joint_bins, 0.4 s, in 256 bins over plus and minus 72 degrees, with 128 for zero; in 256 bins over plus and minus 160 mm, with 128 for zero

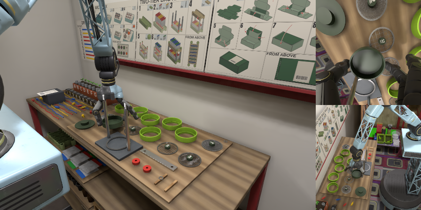R joints -27 45 8 110 -13 26 68, 581 336 853, 1 0 -100, 91 -41 1, 93, tips 0 -62 176, 30 108 169, 0 54 178, -30 108 169. Torso joints 557. Base. Camera 81 -400 1275, 69 62 -38, 66 -75 -2

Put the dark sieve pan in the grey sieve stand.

144 126 131 130 124 129 107 130 128 127 128 128 123 131 128 130 128 128 120 132 128 128 128 128
